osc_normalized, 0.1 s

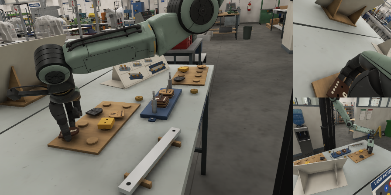R 678 84 39, 0 0 -100, 35 -94 0, 48, tips 19 23 148, 30 91 150, 8 89 149, -13 48 75. Base. Camera 370 649 368, 10 -92 -38, -99 -7 -7

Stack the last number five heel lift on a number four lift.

[-0.035, -0.061, 0.044, 0.006, -0.009, 0.065, 0.43, 0.000, 0.000, 0.000, 0.000, 0.000, 0.000, 0.000, 0.000, 0.000, 0.000, 0.000, 0.000, 0.000, 0.000, 0.000]
